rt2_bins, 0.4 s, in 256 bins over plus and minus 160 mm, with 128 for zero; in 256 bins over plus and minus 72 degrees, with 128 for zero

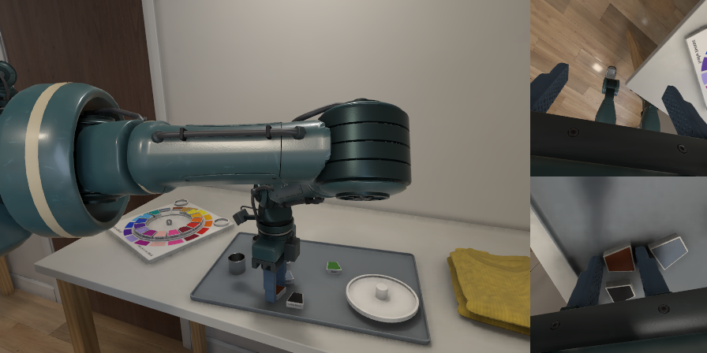R 223 -456 21, -1 0 -100, 90 -44 -1, 39. L 499 161 222, 0 0 -100, 0 -100 0, 110. Base. Camera -356 -425 450, 95 -2 -32, -3 -100 -2

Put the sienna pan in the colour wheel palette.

0 128 128 129 128 128 128 191 128 128 128 128 128 128 0 128 128 128
